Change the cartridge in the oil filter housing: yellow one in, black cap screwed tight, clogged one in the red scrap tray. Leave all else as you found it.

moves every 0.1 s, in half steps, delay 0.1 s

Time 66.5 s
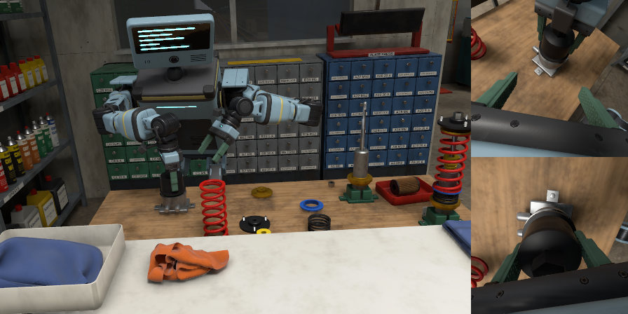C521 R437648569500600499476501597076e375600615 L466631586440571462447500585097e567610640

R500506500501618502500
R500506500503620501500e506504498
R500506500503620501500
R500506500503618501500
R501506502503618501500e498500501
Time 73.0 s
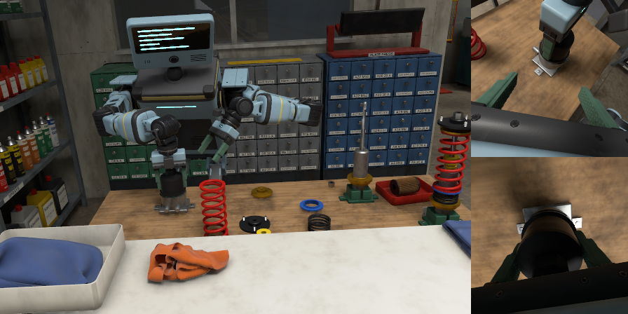C521 R437650569501600500600499503076e375602615 L466631586440571462447500585097e566610640

R501500502501616502500e500500500
R501500502501614502500
R501500502501614502500
R501500502501616502500
R501500502501616502500e503500501
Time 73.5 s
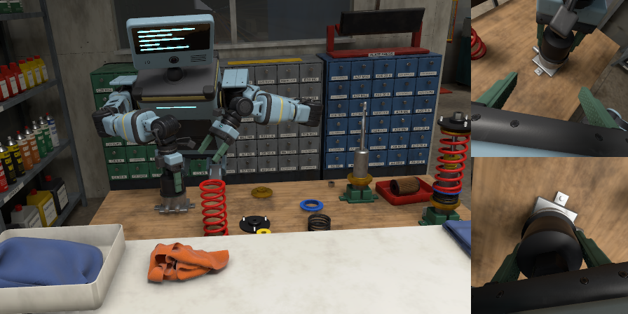C521 R437650569501600499560499420076e375603615 L466631586440571462447500585097e566611640

R501500502503616501500
R501500502503608501500
R501500502503566501500
R503500501503524501500
hold
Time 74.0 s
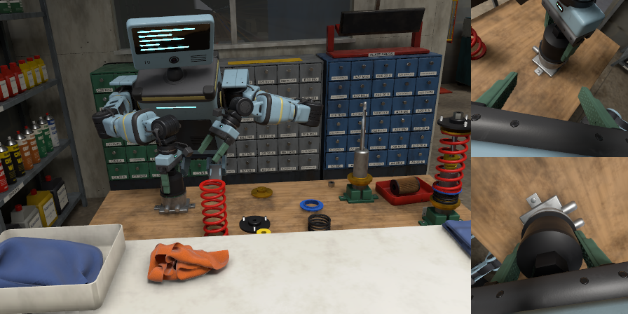C521 R437650569501600498472499404076e375604615 L466631586440571462447500585097e567611640

hold
R501500502503500501517
hold
hold
R499500498
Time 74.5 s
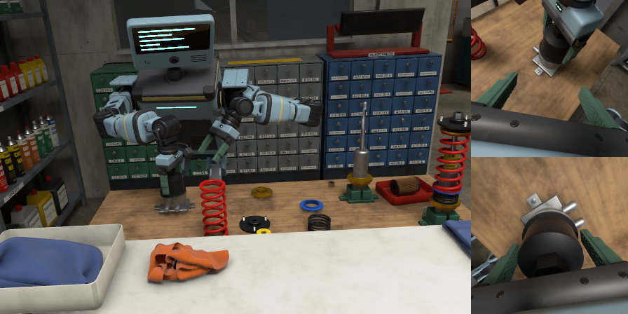C521 R437650569500600499470499405094e375604615 L466631586440571462447500585097e567611640

R499500498500492500500
R500500500500452500500
R500500500500410500500e500492500
R500500500502390499500
R500500500502386499500
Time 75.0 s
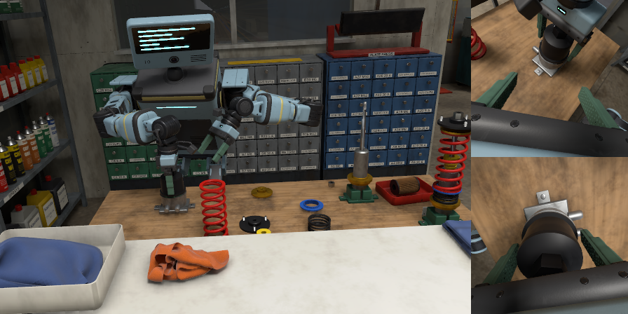C521 R437650569500600500504500400094e376603615 L466631586440571462447500585097e567611640

R501502502501384497500e499498498
R500500500499384498500
R499498498500384500500
R500500500500384500500e502494499
R500500500502384499500
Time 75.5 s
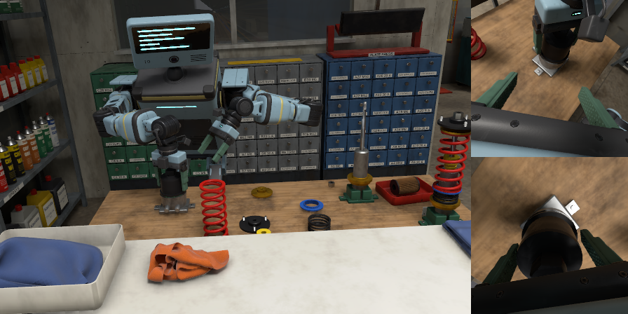C521 R437650569500600500594500465094e375603615 L466631586440571462447500585097e567610640

R500500500502386499500
R500500500500386500500e498492501
R500500500500384500500
R500498500500384500500
R500500500502386499500
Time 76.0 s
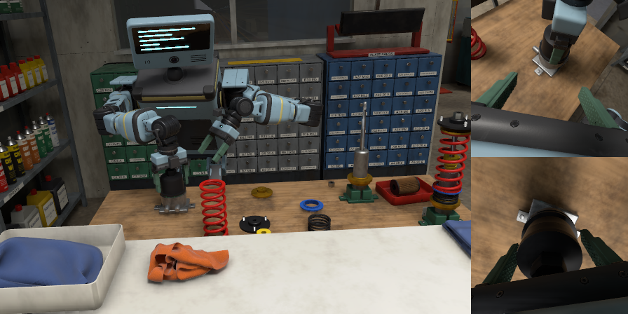C521 R437650569500600500576500565094e376601615 L466631586440571462447500585097e567611640

R500502500502386499500e497496502
R500500500500384500500
R500498500499384498500
R500500500499386498500
R498502501500386500500e502498499
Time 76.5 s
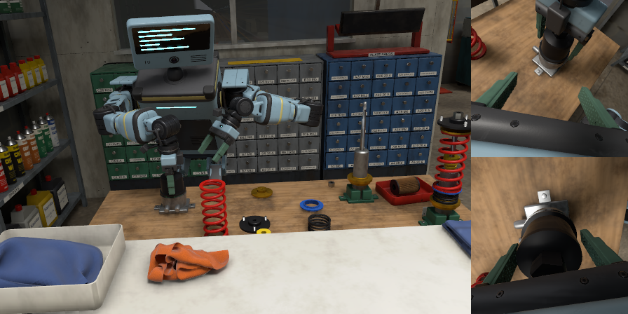C521 R437650569500600500480500598094e376601615 L466631586440571462447500585097e566611640

R500500500500384500500
R502500499500384500500
R500502500502392499460e502496499
R500500500500432500460
R499498498500476500460
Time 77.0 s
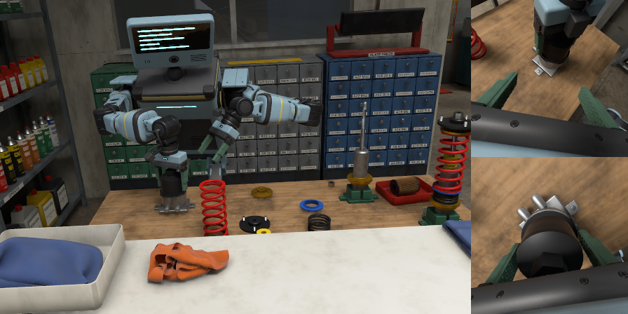C521 R437650569500600500407500536081e376600615 L466631586440571462447500585097e567610640

R500500500500496500460
R500500500500508500490
R500500500500548500490
R500500500500590500490
R500500500500610500500e502498499
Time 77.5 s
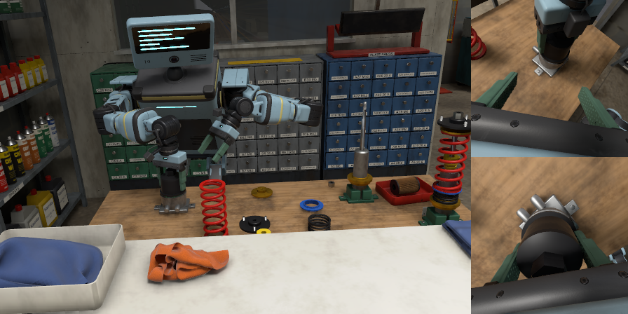C521 R437650569500600500415500553076e376600615 L466631586440571462447500585097e567610640

R500500500498614501500
R500500500498616501500
R500500500499616503500
R500500500499614503500e504498499
R500500500501614502500
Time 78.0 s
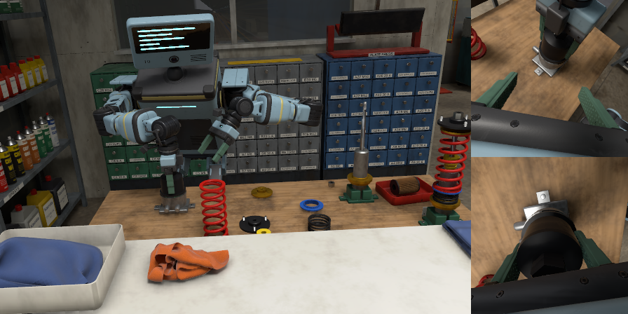C521 R437650569500600500505500600076e376601615 L466631586440571462447500585097e567610640

R500500500500614500500
R500500500501616502500e498498501
R500500500501616502500
R501500502499616503500
R501500502499614503500
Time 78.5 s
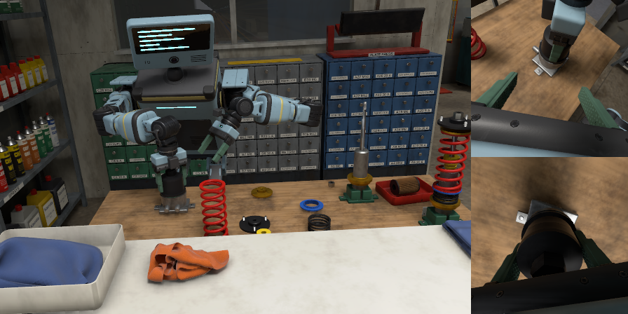C521 R437651569501600500590499544076e375601615 L466631586440571462447500585097e566611640

R501500502499614503500e501500502
R501500502501616502500
R501500502501616502500
R501500502501614502500e506502498
R501500502502614503500
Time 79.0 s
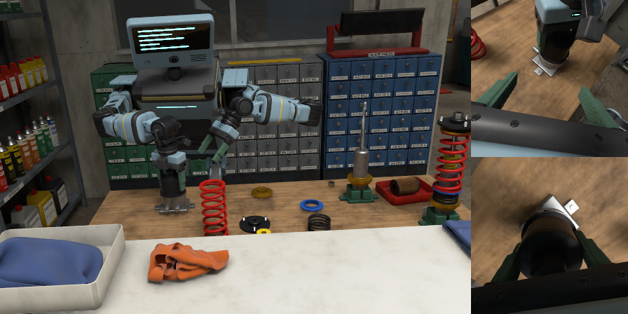C521 R437651569501600500582499443076e375603615 L466631586440571462447500585097e566610640

R501500502502616503500
R501500502502616503500e507500500
R501500502502614503500
R501500502503608501500
R501500502503568501500
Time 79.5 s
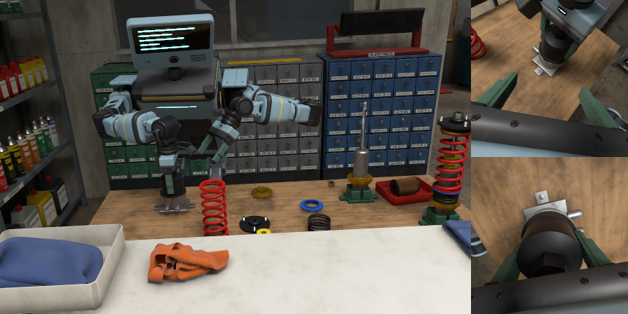C521 R437651569501600499501499400076e375604615 L466631586440571462447500585097e567610640

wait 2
R501500502503500501500
hold
R501500502503500501517
hold
R500500500
